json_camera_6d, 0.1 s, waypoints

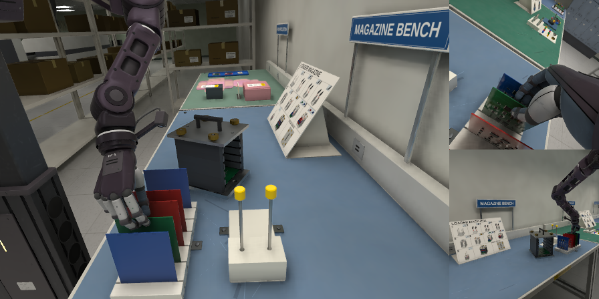R -138 112 430, 26 87 41, 0 43 -90, 13, tips 13 26 105, 20 52 105, 5 52 105, -8 34 56, -18 33 50. Base. Camera 415, -6 -90 -43
{"arm": {"position": [-0.138, 0.112, 0.430], "rotation": [0.964, -0.239, -0.112, 0.002, 0.429, -0.903], "gripper": 0.013, "thumb": [0.013, 0.026, 0.105], "index": [0.020, 0.052, 0.105], "middle": [0.005, 0.052, 0.105], "ring": [-0.008, 0.034, 0.056], "little": [-0.018, 0.033, 0.050]}, "base": [0.000, 0.000, 0.000]}

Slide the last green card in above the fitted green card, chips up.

{"arm": {"position": [-0.139, 0.121, 0.434], "rotation": [0.964, -0.238, -0.123, -0.008, 0.433, -0.901], "gripper": 0.014, "thumb": [0.013, 0.026, 0.104], "index": [0.020, 0.053, 0.105], "middle": [0.005, 0.053, 0.105], "ring": [-0.008, 0.034, 0.056], "little": [-0.018, 0.034, 0.050]}, "base": [0.000, 0.000, 0.001]}
